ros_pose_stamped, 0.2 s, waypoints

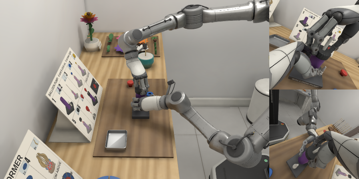R 700 10 148, 0 0 -100, -51 86 0, 53, tips 13 16 134, 27 84 136, 7 86 135, -11 47 60. L 701 9 80, 43 -76 -50, -87 -49 -1, 38, tips 14 -22 134, 25 -76 135, 7 -79 135, -11 -78 131. Base. Camera 569 1084 906, 12 -81 -58, -99 -14 -2
right_pose: {position: {x: 0.6999, y: 0.0101, z: 0.1482}, orientation: {x: 0.262, y: -0.965, z: 0.002, w: 0.002}}
right_gripper: {position: 0.0529}
right_thumb: {thumb_x: 0.0129, thumb_y: 0.0162, thumb_z: 0.1339}
right_index: {index_x: 0.0268, index_y: 0.0845, index_z: 0.1356}
right_middle: {middle_x: 0.0073, middle_y: 0.0861, middle_z: 0.1354}
right_ring: {ring_x: -0.0108, ring_y: 0.0465, ring_z: 0.0604}
left_pose: {position: {x: 0.7014, y: 0.0090, z: 0.0800}, orientation: {x: 0.746, y: -0.439, z: 0.433, w: 0.251}}
left_gripper: {position: 0.0384}
left_thumb: {thumb_x: 0.0140, thumb_y: -0.0225, thumb_z: 0.1336}
left_index: {index_x: 0.0249, index_y: -0.0755, index_z: 0.1352}
left_middle: {middle_x: 0.0065, middle_y: -0.0786, middle_z: 0.1350}
left_ring: {ring_x: -0.0109, ring_y: -0.0777, ring_z: 0.1309}
base: {forward: 0.0000, left: 0.0000, turn_left: 0.000}

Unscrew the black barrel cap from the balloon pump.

right_pose: {position: {x: 0.7015, y: 0.0098, z: 0.1472}, orientation: {x: 0.110, y: -0.994, z: 0.002, w: 0.001}}
right_gripper: {position: 0.0590}
right_thumb: {thumb_x: 0.0125, thumb_y: 0.0112, thumb_z: 0.1339}
right_index: {index_x: 0.0263, index_y: 0.0896, index_z: 0.1356}
right_middle: {middle_x: 0.0068, middle_y: 0.0906, middle_z: 0.1354}
right_ring: {ring_x: -0.0108, ring_y: 0.0461, ring_z: 0.0619}
left_pose: {position: {x: 0.7012, y: 0.0103, z: 0.0734}, orientation: {x: 0.748, y: -0.437, z: 0.432, w: 0.251}}
left_gripper: {position: 0.0237}
left_thumb: {thumb_x: 0.0130, thumb_y: -0.0566, thumb_z: 0.1226}
left_index: {index_x: 0.0232, index_y: -0.0564, index_z: 0.1300}
left_middle: {middle_x: 0.0059, middle_y: -0.0658, middle_z: 0.1312}
left_ring: {ring_x: -0.0110, ring_y: -0.0725, ring_z: 0.1300}
